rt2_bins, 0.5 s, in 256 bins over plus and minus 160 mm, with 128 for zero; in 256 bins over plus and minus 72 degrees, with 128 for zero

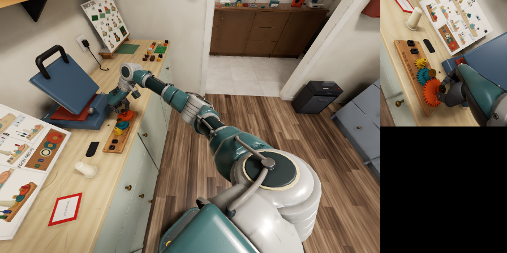R 695 -110 75, 16 -1 -99, 25 97 3, 9, tips 15 30 124, 15 63 125, 7 45 63, -10 43 56, -22 42 51. Base. Camera 111 -52 573, 45 -40 -80, -66 -75 0

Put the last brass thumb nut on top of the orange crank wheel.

0 129 130 127 128 128 128 255 128 128 128 128 128 128 128 128 128 128 128 128 128 128 128 128 128 128
